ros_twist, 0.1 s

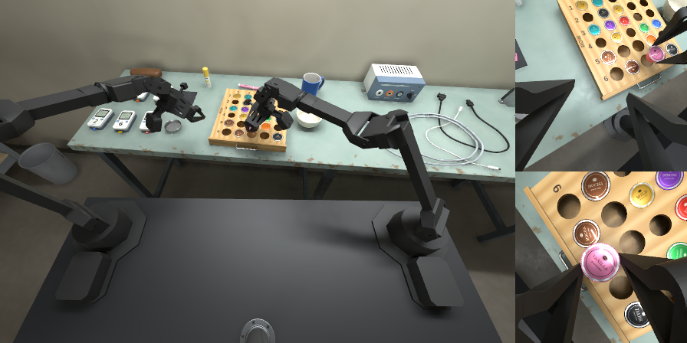R 433 29 929, 15 31 -94, 90 -43 0, 44. L 422 220 1004, 40 -40 -82, -71 -71 0, 65. Camera -137 1 1493, 55 1 -84, 1 -100 0

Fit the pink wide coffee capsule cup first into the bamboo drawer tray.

right_twist: {linear: {x: 0.004, y: 0.008, z: -0.036}, angular: {x: -0.02, y: 0.02, z: 0.01}}
right_gripper: {position: 0.039}
left_twist: {linear: {x: 0.000, y: 0.000, z: 0.000}, angular: {x: 0.00, y: 0.00, z: 0.00}}
left_gripper: {position: 0.065}
